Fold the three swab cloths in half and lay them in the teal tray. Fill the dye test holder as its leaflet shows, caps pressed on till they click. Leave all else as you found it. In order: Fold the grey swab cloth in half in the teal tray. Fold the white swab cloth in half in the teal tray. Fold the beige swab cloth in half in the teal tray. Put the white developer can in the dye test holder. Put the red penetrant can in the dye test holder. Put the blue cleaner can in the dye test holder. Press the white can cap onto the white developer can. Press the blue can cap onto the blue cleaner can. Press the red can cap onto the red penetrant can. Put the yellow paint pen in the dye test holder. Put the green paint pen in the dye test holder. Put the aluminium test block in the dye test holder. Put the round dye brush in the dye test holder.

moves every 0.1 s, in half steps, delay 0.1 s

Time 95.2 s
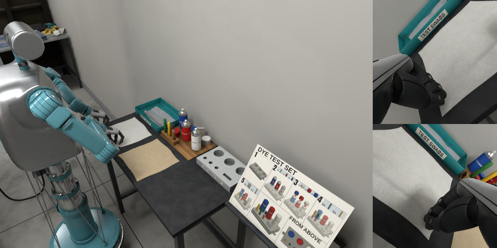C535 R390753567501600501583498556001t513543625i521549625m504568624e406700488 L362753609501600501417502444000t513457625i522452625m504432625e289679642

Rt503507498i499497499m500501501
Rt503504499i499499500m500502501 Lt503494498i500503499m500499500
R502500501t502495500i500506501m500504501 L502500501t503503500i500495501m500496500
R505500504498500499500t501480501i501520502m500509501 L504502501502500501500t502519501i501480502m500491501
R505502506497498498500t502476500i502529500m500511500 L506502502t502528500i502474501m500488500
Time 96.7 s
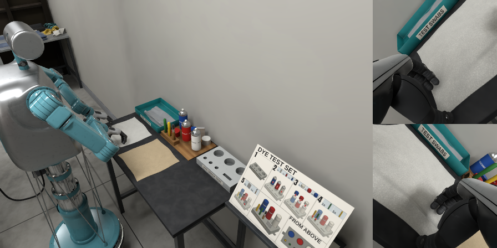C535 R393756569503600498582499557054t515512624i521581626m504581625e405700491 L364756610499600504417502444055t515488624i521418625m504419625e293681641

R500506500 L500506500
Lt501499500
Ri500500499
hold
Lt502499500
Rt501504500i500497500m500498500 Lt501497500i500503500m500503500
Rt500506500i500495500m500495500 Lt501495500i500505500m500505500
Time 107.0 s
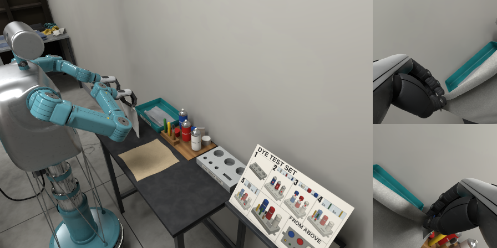C535 R420700590527594519577466554000t517542625i521556625m505553627e422680504 L391700631527594519423534446000t517461623i521447624m505454625e298660651

R529456521505500494500 L529458521505498494500e514482505
R529462521505498494500 L529462521505500494500
R530464523505498494500 L532464521505500494500
R529468521504500495500 L530468520504500495500
R527472520504500495500 L527472520504500495500
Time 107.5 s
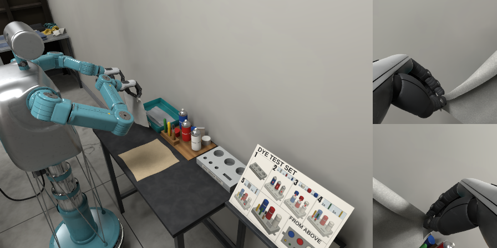C535 R428689596532592523575460553000t517542625i521556625m505553627e424675507 L399689637532592523425540447000t517461623i521447624m505454625e302656651

R525476516504500495500e508480509 L522476517
R520480513 L518480513501500496500
R511488506501500498500 L511488508
R503496502
hold
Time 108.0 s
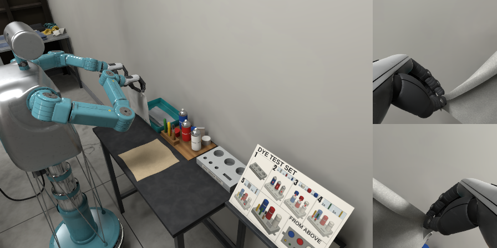C535 R433685599534591525574458552000t517542625i521556625m505553627e426672508 L404685640534591524426542447000t517461623i521447624m505454625e304655651

hold
L500500500
B501500500
B508500500
B521500500
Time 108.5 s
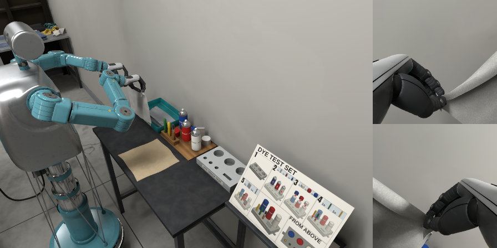C535 R433685599535590525574457552000t517542625i521556625m505553627e427672509 L404685640535591524426542447000t517461623i521447624m505454625e305655652

B534500500
B540500500
B534500500
B518500500
hold
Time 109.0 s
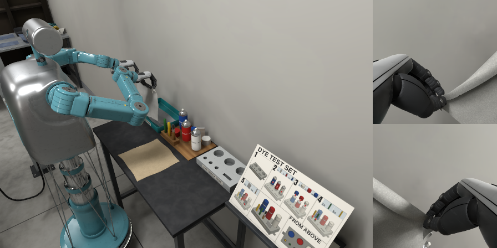C535 R448686610534591524574458553000t517542625i521556625m505553627e440672519 L419686652534591524426542447000t517461623i521447624m505454625e319655662

hold
hold
hold
hold
hold
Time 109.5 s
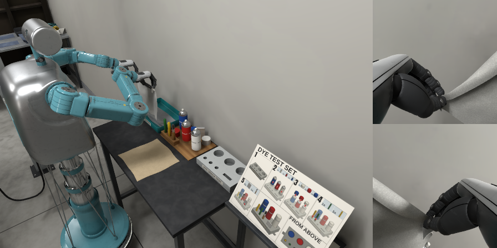C535 R447685609534591525574458552000t517542625i521556625m505553627e440672519 L418685651534591524426542447000t517461623i521447624m505454625e318655662

hold
hold
hold
hold
hold
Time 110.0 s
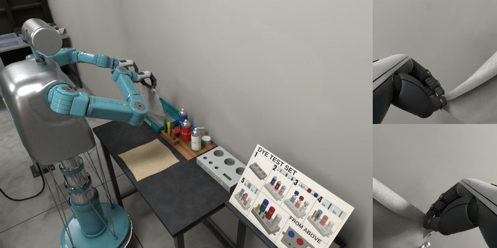C535 R447685609534591525574458552000t517542625i521556625m505553627e440672519 L418685650535591524426542447000t517461623i521447624m505454625e318655662

hold
hold
hold
hold
hold
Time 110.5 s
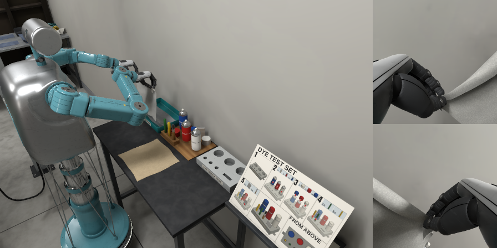C535 R447685609534591525574458552000t517542625i521556625m505553627e440672519 L418685650535591524426542447000t517461623i521447624m505454625e318655662

hold
hold
hold
hold
hold
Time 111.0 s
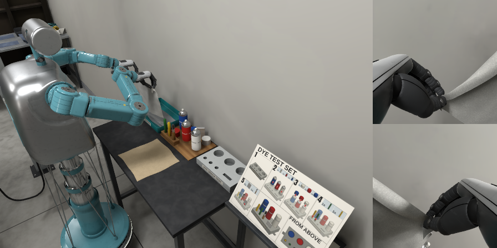C535 R447685609534591525574458552000t517542625i521556625m505553627e440672519 L418685650535591524426542447000t517461623i521447624m505454625e318655662

hold
hold
hold
hold
hold
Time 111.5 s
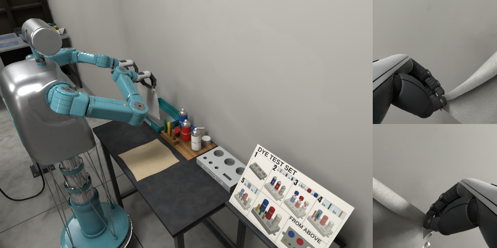C535 R447685609534591525574458552000t517542625i521556625m505553627e440672519 L418685650535591524426542447000t517461623i521447624m505454625e318655662

hold
hold
hold
hold
hold
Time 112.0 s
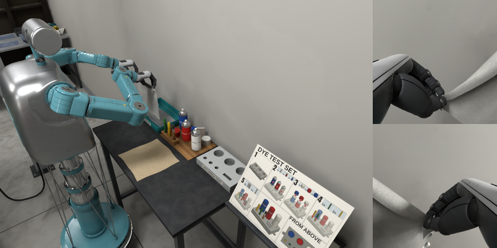C535 R447685609534591525574458552000t517542625i521556625m505553627e440672519 L418685650535591524426542447000t517461623i521447624m505454625e318655662

hold
hold
hold
hold
hold
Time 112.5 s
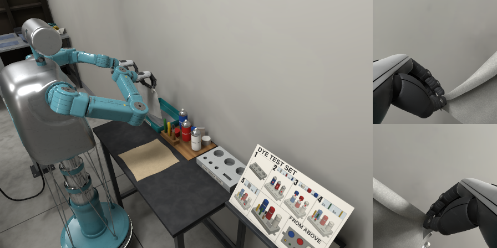C535 R447685609534591525574458552000t517542625i521556625m505553627e440672519 L418685650535591524426542447000t517461623i521447624m505454625e318655662

hold
hold
hold
hold
hold
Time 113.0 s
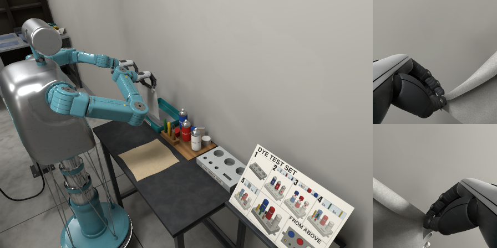C535 R447685609534591525574458552000t517542625i521556625m505553627e440672519 L418685650535591524426542447000t517461623i521447624m505454625e318655662

hold
hold
hold
hold
hold
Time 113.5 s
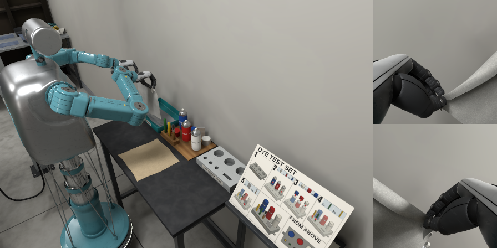C535 R447685609534591525574458552000t517542625i521556625m505553627e440672519 L418685650535591524426542447000t517461623i521447624m505454625e318655662

hold
hold
R500506500 L500506500
R500514500 L501514498
R501520498 L501518498
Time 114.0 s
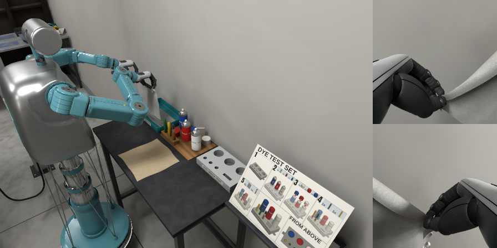C535 R447687609534591525574458552000t517542625i521556625m505553627e440673518 L418687650535591524426542447000t517461623i521447624m505454625e318655662

R501520498 L501518498
R501520498 L501520498
R501522498 L503520500
R503524500 L502522501
R502526501 L502524501
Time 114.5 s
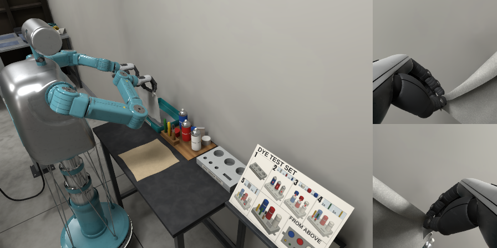C535 R447692609534591525574458552000t517542625i521556625m505553627e439676517 L418692650534591524426542447000t517461623i521447624m505454625e318658661

R502526501 L502524501
R502528501 L503524502
R502528501 L506524505
R503528502 L510522507
R506526505e498504499 L514520511
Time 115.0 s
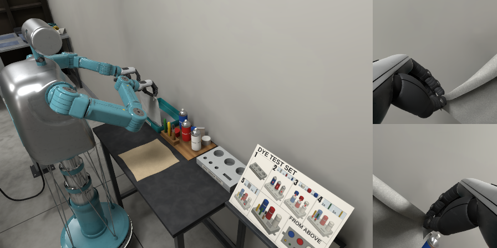C535 R448700609534591525574458552000t517542625i521556625m505553627e437679515 L420698651535591524426542447000t517461623i521447624m505454625e319661660

R511526508 L518518513
R516522512 L519518514
R519520514 L522518514e515500496
R524518515 L522518514
R524518515 L521516516
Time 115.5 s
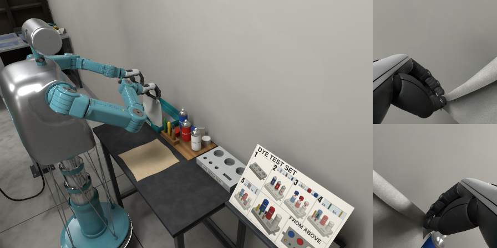C535 R452706612534591524574458552000t517542625i521556625m505553627e436679516 L425703655534591524426542447000t517461623i521447624m505454625e322662659

R522520517 L521518516
R524520518 L522520517
R524520518 L521520516
R524520515 L520522513501502498500
R522522514501500498500 L519522514
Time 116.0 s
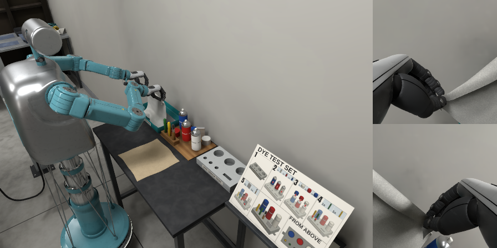C535 R459711617534591524574458552000t517542625i521556625m505553627e435680519 L431709659535591524426542448000t517461623i521447624m505454625e326665657

R521524516 L519522514501500498500
R521524516501500498500 L521522516
R521524516e496498512 L519524514501500498500
R519524514501500498500e495496514 L519524514501500498500
R519522514 L519522514501500498500
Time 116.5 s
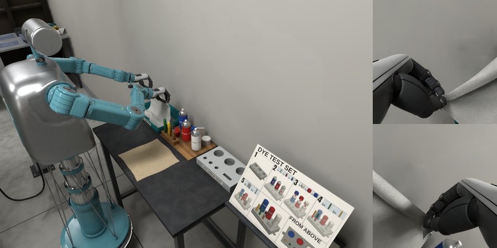C535 R465718621536590525574456552000t517542625i521556625m505553627e433680523 L436715663536590525426544448000t517461623i521447624m505454625e330668654

R519524514501500498500 L520520513501500498500
R520524513 L519522512501500498500
R519522514502500497500 L518522513
R521522516 L518522513501500498500
R519524514 L518520513
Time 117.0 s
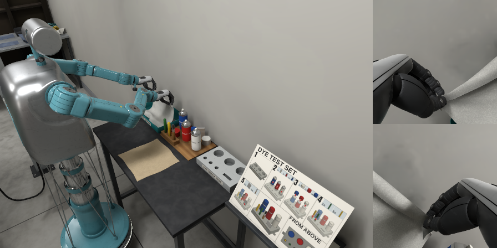C535 R470724625537589526573455551000t517542625i521556625m505553627e430680527 L441721667537589526427545449000t517461623i521447624m505454625e335671651

R519520512 L518520513501500498500e520504490
R518520513503500500500 L518518513502500497500
R518520513 L517518510
R516520512501500498500 L514520511
R514520511 L513520510501500498500
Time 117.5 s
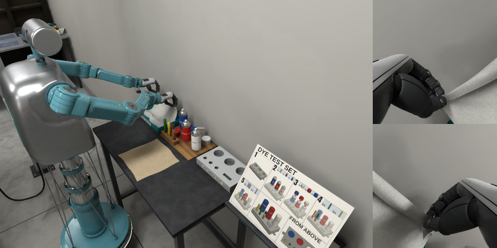C535 R475730628538589527573454551000t517542625i521556625m505553627e426680533 L446726670538589527428546449000t517461623i521447624m505454625e340673647

R511520508502500497500 L510520507
R508520506 L506520505501500498500
R505524504 L505520504
R503522502501500498500e484492521 L503520502502500497500
R502522501502500497500e484492521 L502520501
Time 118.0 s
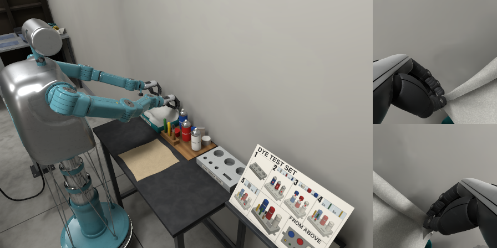C535 R477736630539588528572452550000t517542625i521556625m505553627e421679539 L448732671539588528428548450000t517461623i521447624m505454625e343676643

R504518501 L500520500
R502518501501500498500 L501518498501500498500
R500514503 L502514501
R500508500
R500502500 L500504500
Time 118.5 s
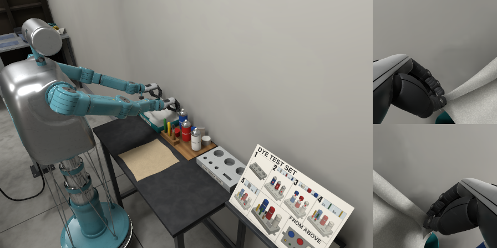C535 R478740630540587529571450550000t517542625i521556625m505553627e416678544 L448736671540587529429550450000t517461623i521447624m505454625e344679640

hold
hold
hold
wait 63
R497500498 L497498498499500502500
R495498494498500503500 L493498492498500503500
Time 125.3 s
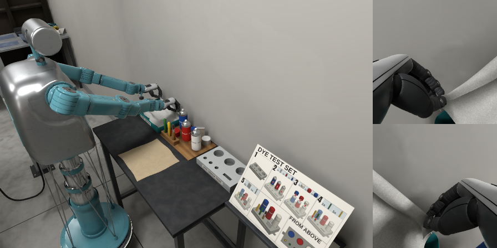C535 R477740630540587529571450550000t517542625i521556625m505553627e417678543 L448736671540587528429549450000t517461623i521447624m505454625e344678641

R493498490496500505500 L490498490496500505500
R490498490496498505500 L490498490495500506500
R490500490496500505500 L488498489495500506500
R490498490495500506500 L488498486494500508500
R488498489494500508500 L487498488494500508500
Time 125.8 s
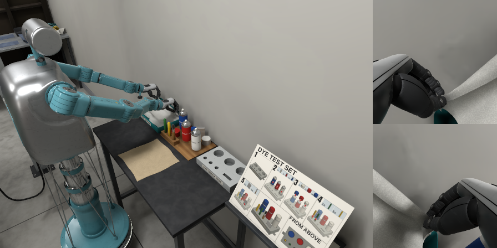C535 R475739627536590526573456552000t517542625i521556625m505553627e422680536 L445735668535590525426543448000t517461623i521447624m505454625e341677643

R487498488494500508500 L485498486493500510500
R487500488494500508500 L484502485493500510500
R486500489494500508500 L482502487492500511500e495484514
R487500488493500510500 L482502487492500511500e498482513
R486502489492500511500 L482504487492500511500
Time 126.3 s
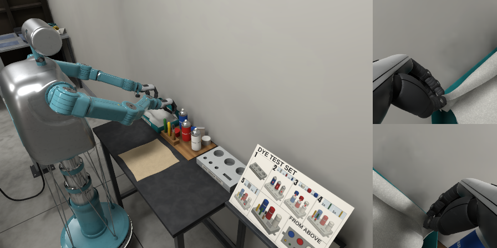C535 R471739624529594520577465554000t517542625i521556625m505553627e426681532 L440736664527595519423532445000t517461623i521447624m505454625e339673647

R486502489492500511500 L482506487490500513500
R486504489492500511500 L482506487490500513500
R486506489490500513500 L481508486490500513500
R486506489489500514500 L481510486490500513500
R486506489489500514500 L481510488489500514500
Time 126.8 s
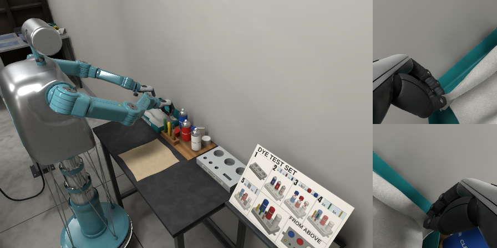C535 R466741621518598512580478556000t517542625i521556625m505553627e428680531 L435738660515598510420519443000t517461623i521447624m505454625e338671649

R486508489492500514500 L483510490491500516500
R486508489491500516500 L484512488491500516500
R486510489489500514500 L485514486490500513500
R486508492489500514500 L486514489490500513500
R489510492489500514500 L484514491490500513500
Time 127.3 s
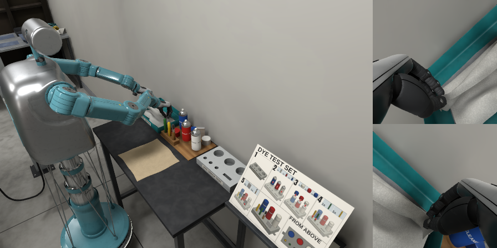C535 R462743618505600503582494557000t517542625i521556625m505553627e428679531 L430741657502600502418503442000t517461623i521447624m505454625e339670649

R489510492490500513500 L486512489492500511500
R488510493492500511500 L487512490493500510500
R489508492492500511500 L487512490493500510500
R490508493493500510500 L489512492494500508500e506494499
R492508494494500508500 L490512493495500506500
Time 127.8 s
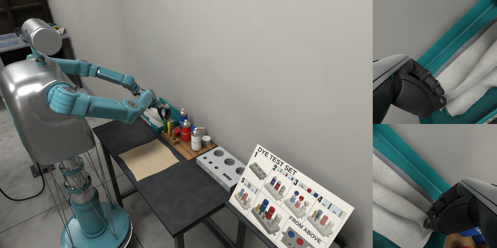C535 R458746615494600496581508557000t517542625i521556625m505553627e427678533 L426745654493600495419491442000t517461623i521447624m505454625e340669649

R492508494495500506500 L492510494495500506500
R492508494495500506500 L490512493495500506500
R494508495495500506500 L492508494496500505500
R497504498 L495504496
hold
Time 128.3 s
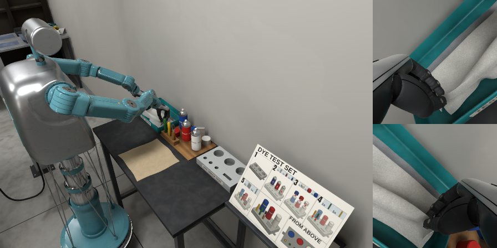C535 R456748614489599492581514557000t517542625i521556625m505553627e426678534 L423747652489599492419486443000t517461623i521447624m505454625e341669648

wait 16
Rt500519492
R500498500t500510495i500498498m500498497 Lt499496498i499500499m499498498
Rt499493499i500507500m499511499 Lt499507501i500490501m499490499
Rt498483500i500513501m500514499 Lt498515502i500484502m499479501
Rt498480500i500514501m500514499 Lt498516502i500485502m500482501
Rt499486501i500509501m500510500 Lt499510501m500486501
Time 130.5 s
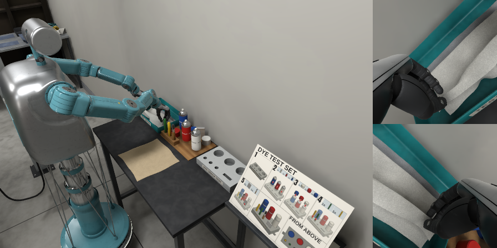C535 R456747614489599492581514557016t516533624i521565625m504563625e426678534 L423747652489599492419486443017t516470624i521435625m504440625e341669648

Ri500503500m500505500 Li500497500
Rt500499500
hold
R498496499 L500494500
R497486500501500498500e513496490 L499486502501500498500
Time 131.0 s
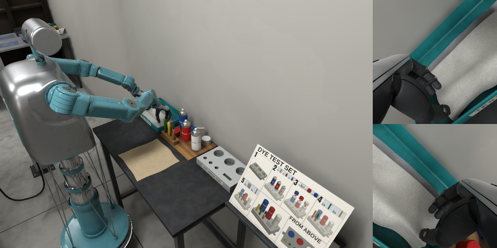C535 R456747614489599492581514557031t515524624i521570625m504570625e426678534 L423747652489599492419486443031t515476624i521430625m504430626e341669648

R496476499504500495500e520494483 L499476502502500497500
R496468499504500495500 L497472500504500495500
R492462497505500494500 L496466499505500494500
R490460493506500492500 L494464498505500494500
R487460490507500490500 L494462495506500492500
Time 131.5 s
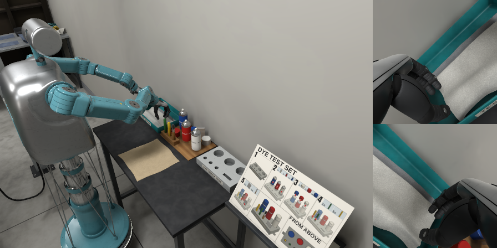C535 R455738613494600496581507558031t515524624i521570625m504570625e432677528 L423739652494600495419492442031t515476624i521430625m504430626e337666652

R486460489507500490500 L492460494507500490500
R482462487507500490500 L488462493508500489500
R478466483507500490500 L483464490508500489500
R473470482506500492500 L482468487507500490500e475488514
R475474484506500492500 L482472487506500492500
